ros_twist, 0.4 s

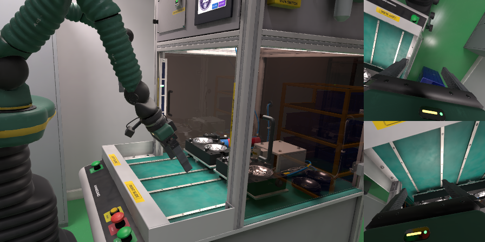R 497 -407 152, 52 -10 -85, 19 98 0, 110. L 571 158 316, 0 0 -100, 0 100 0, 110. Base. Camera 25 -1056 460, 58 79 -21, 81 -59 3

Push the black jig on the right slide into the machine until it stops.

right_twist: {linear: {x: -0.049, y: 0.010, z: 0.017}, angular: {x: 0.00, y: 0.00, z: 0.00}}
right_gripper: {position: 0.110}
left_twist: {linear: {x: 0.000, y: 0.000, z: 0.000}, angular: {x: 0.00, y: 0.00, z: 0.00}}
left_gripper: {position: 0.110}
cmd_vel: {linear: {x: 0.000, y: 0.000}, angular: {z: 0.000}}
